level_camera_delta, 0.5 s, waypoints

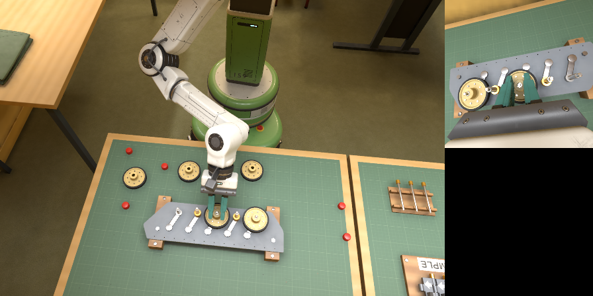R -3 872 303, -7 78 -62, -99 0 11, 23. Base. Camera 949, 1 86 51, 100 -1 0

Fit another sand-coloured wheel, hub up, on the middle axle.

R500500500500498500516 B500500500
